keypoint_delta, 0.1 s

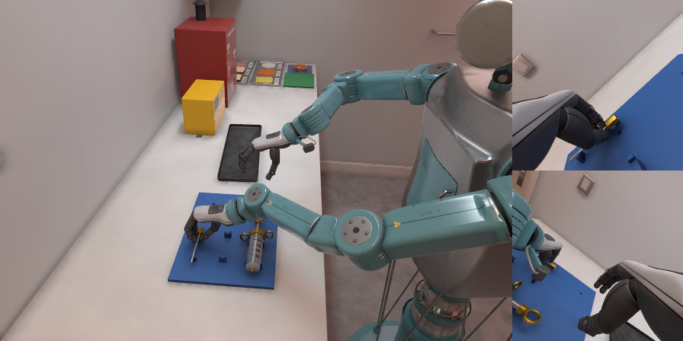R 8 588 900, -27 96 -9, -96 -26 13, 59, tips 15 10 124, 21 84 126, 4 83 125. L -145 694 741, -36 93 3, 93 36 -8, 1, tips 15 -38 124, 21 -54 125, 4 -54 125. Base. Camera 728, 1 54 84, 100 -1 0

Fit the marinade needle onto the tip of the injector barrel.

R500500500504501499496499500t500500500i500500500m500500500 L500500500496498500504501500t501489496i499507498m500505498 B500500500
